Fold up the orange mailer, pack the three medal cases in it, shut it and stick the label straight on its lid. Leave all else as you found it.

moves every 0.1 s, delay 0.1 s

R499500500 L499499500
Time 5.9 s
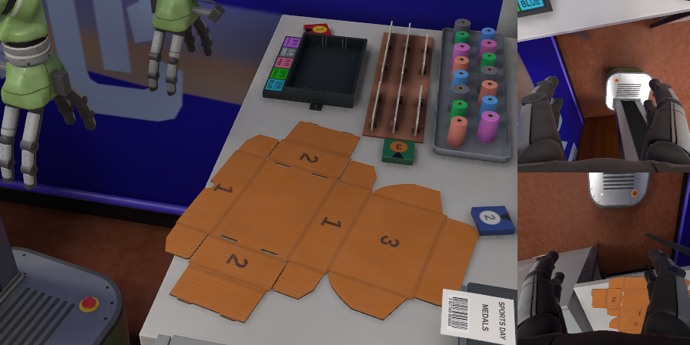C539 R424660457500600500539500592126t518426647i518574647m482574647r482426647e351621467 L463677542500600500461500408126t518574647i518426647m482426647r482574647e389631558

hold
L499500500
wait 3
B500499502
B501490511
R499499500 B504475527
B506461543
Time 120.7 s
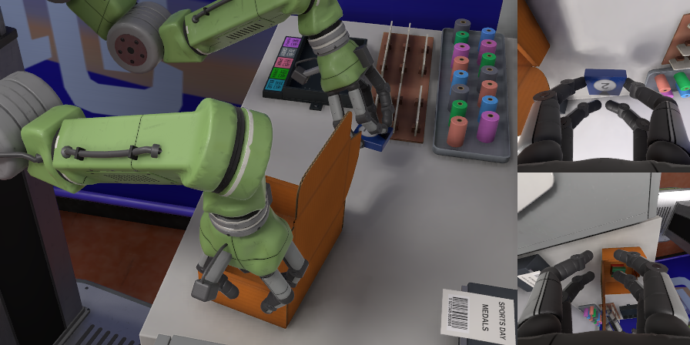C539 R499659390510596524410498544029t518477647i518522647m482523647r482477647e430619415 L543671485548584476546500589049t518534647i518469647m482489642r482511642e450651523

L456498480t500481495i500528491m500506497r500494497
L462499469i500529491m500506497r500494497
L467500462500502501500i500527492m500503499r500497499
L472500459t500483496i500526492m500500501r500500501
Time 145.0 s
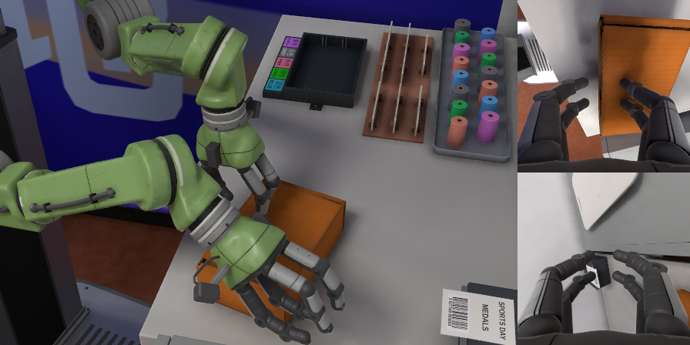C539 R517670387573557461450582526026t518479647i518521646m482521646r482479646e403660435 L492682450509599495588490454044t518530647i518470646m482470647r482535647e443641514

R541509520498497495500 L499507501t500501500i500498500m500498500r500496499
R542509520498496494500 L500503502500500501500r500499500
R541509520498496494500 L506492506499500503500i500492502
R540509520498496494500 L515481510496500504500t500504501r500501501
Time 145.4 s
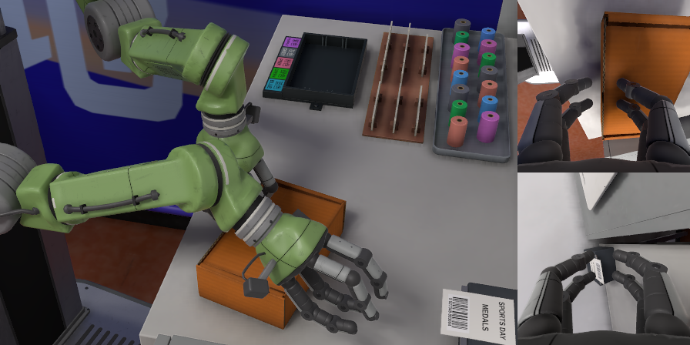C539 R533673394578551463454586522026t518479647i518521646m482521646r482479646e412660434 L491684450508600495588490454037t518527646i518473646m482473646r482529646e443641514

R537515522498496495500 L526481515493500505500
R530521521498497495500 L533491521491500507500
R517515514 L537497523491500507500
L536500522491501507500
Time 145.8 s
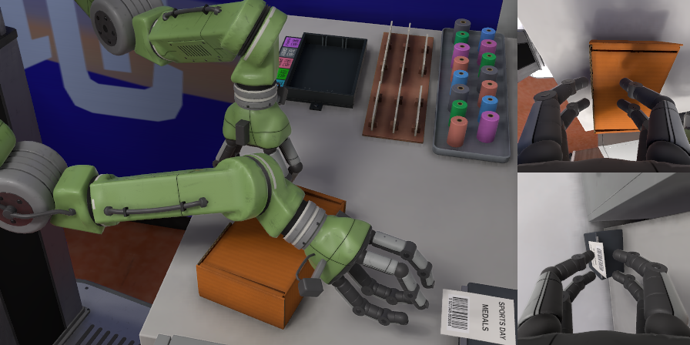C539 R549679402583544465460590517026t518479647i518521646m482521646r482479646e421659435 L501678456500599486589494455044t518530647i518470647m482470646r482530646e447639515

R499500501500499499500 L531507519492501505500
L524515515494500504500
L513517509
L504514503
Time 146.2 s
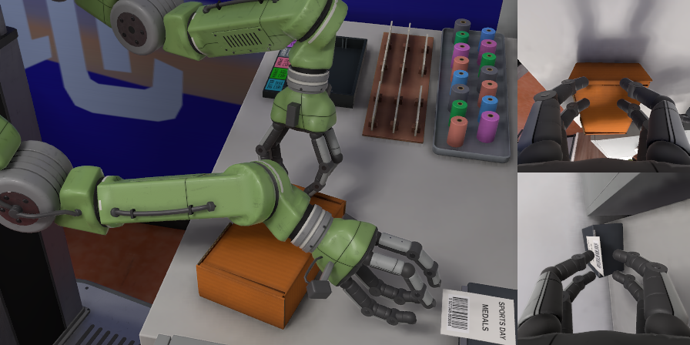C539 R551681404584542466461591516026t518479647i518521646m482521646r482479646e422659435 L515681464490596475589497455044t518530647i518470647m482470646r482530647e455639516

L499507500
L498505501
hold
Lm500500501r500501501
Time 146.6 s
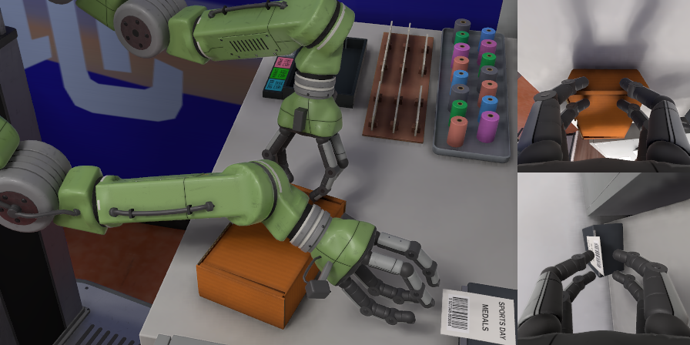C539 R550681404584542466461591516026t518479647i518521646m482521646r482479646e422659435 L516684465491596473589496455044t518530647i518470647m482470646r482529646e456641517

R500500500 Lr500502501
hold
R504501499
R512504497 Lm500501502
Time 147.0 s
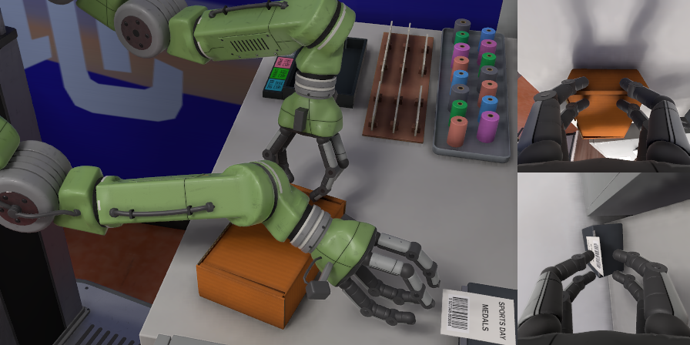C539 R551681403584542466461591516026t518479647i518521646m482521646r482479646e422659435 L516684464490596473589496455044t518530647i518470647m482470646r482529646e456641516

R519505496 Lr500503502
R520506496
R516504497t500505499i500496500m500496500r500504500
R508503498t500505499 Lm500500501
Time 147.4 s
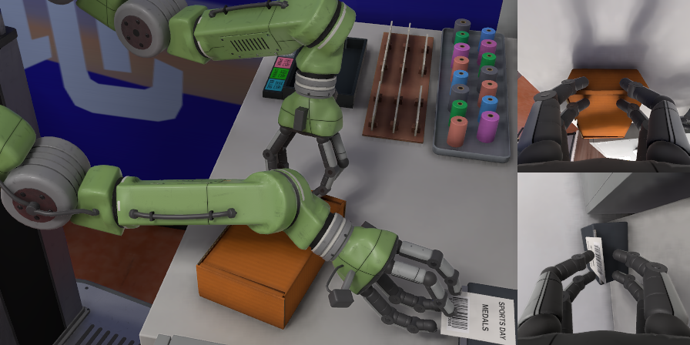C539 R558683402584542466461591516026t518479647i518521646m482521646r482479646e428657434 L516684465490596473589496455044t518530647i518470647m482470647r482529647e456640516

R502500499t500505500m500496500r500504500 Lr500504501
R500500500t500504500i500496500m500495500r500504500 Lr500505501
Rt500504500i500496500r500504500
Rt500504500i500496500m500495500r500504500
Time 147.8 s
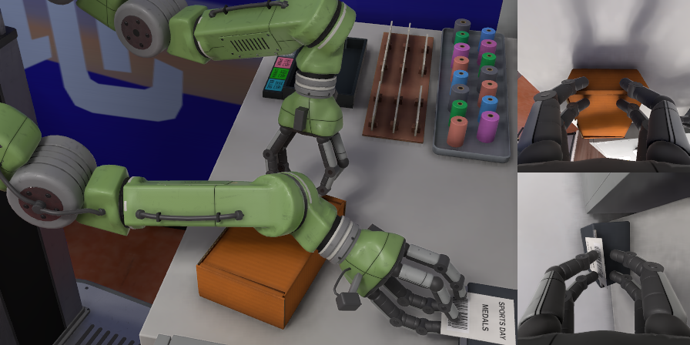C539 R560684401584542466461591516015t518486646i518516646m482516646r482484646e431656434 L516684465490596473589496455044t518530647i518470647m482470647r482529647e456640516

Rt500504500i500496500m500495500r500504500 Lr500505501
Rt500504500i500496500m500495500r500504500
Rt500499500i500496500m500495500r500505500
Ri500496500m500495500r500505500 Lr500506500
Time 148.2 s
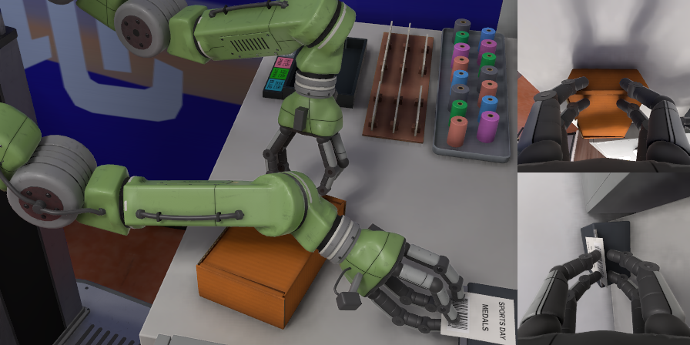C539 R560683401584542466461591516006t518490647i518512646m482510647r482489646e431656434 L516684465490596473589496455044t518530647i518470647m482470647r482529647e456640516

Ri500496500m500495500r500502500
Ri500496500r500500499
R496498501i500496500r500500499 Lm500499500r500504501
R491494502t500502499i500498499m500497498r500505498
